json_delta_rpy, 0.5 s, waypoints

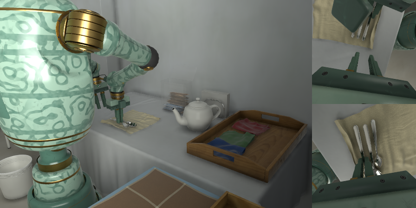R 384 81 28, 0 3 -100, 100 -8 0, 7. L 379 221 79, 1 -25 -97, -100 0 -1, 28. Base. Camera -332 -884 495, 68 66 -31, 69 -72 -5

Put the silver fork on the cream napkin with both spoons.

{"right": {"position": {"x": 4.5, "y": 0.2, "z": -6.5}, "grip": 0.05}, "left": {"position": {"x": -0.1, "y": -0.1, "z": 0.1}}}
